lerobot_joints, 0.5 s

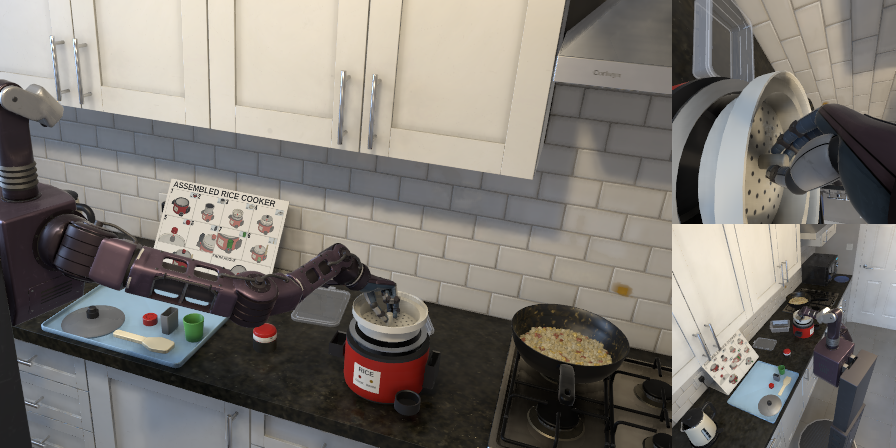R joints 59 52 -54 61 27 -57 16, 615 -502 194, -2 -53 -85, 98 -16 7, 10, tips 14 30 104, 20 52 106, 5 52 106, -9 36 47, -18 35 42. Torso joints 854. Base. Camera -551 -1122 991, 76 51 -40, 57 -82 5
{"j1.pos": 58.5, "j2.pos": 51.6, "j3.pos": -53.9, "j4.pos": 60.8, "j5.pos": 27.2, "j6.pos": -56.7, "j7.pos": 15.6, "grip.pos": 12, "thumb_x.pos": 13.5, "thumb_y.pos": 29.8, "thumb_z.pos": 104.1, "index_x.pos": 19.7, "index_y.pos": 52.3, "index_z.pos": 105.6, "middle_x.pos": 5.4, "middle_y.pos": 52.1, "middle_z.pos": 105.8, "ring_x.pos": -8.5, "ring_y.pos": 35.8, "ring_z.pos": 46.8, "little_x.pos": -18.4, "little_y.pos": 35.4, "little_z.pos": 42.4, "t1.pos": 854.1, "forward.pos": 0.0, "left.pos": 0.0, "turn_left.pos": 0.0}

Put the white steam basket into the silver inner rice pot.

{"j1.pos": 56.0, "j2.pos": 50.1, "j3.pos": -54.0, "j4.pos": 58.1, "j5.pos": 25.4, "j6.pos": -53.2, "j7.pos": 17.5, "grip.pos": 0, "thumb_x.pos": 14.8, "thumb_y.pos": 39.4, "thumb_z.pos": 101.0, "index_x.pos": 19.0, "index_y.pos": 45.5, "index_z.pos": 103.6, "middle_x.pos": 5.3, "middle_y.pos": 49.0, "middle_z.pos": 104.8, "ring_x.pos": -9.0, "ring_y.pos": 35.2, "ring_z.pos": 47.2, "little_x.pos": -18.1, "little_y.pos": 35.4, "little_z.pos": 42.3, "t1.pos": 854.1, "forward.pos": -0.1, "left.pos": 0.2, "turn_left.pos": 0.0}
